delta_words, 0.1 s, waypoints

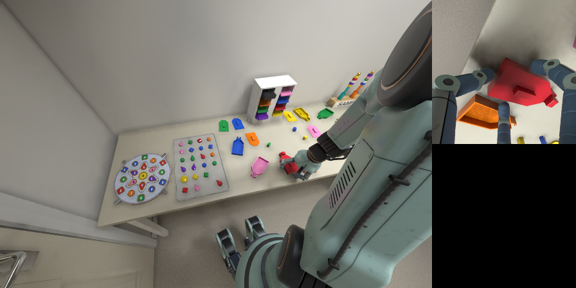R 348 592 313, -4 99 17, -24 -17 96, 63, tips 0 -23 146, 41 24 147, -41 24 147. Base. Camera 612, 0 79 61, 100 0 0

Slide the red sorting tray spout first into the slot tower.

R up 1 close 10t500506500i497498502m504498502 B500500500
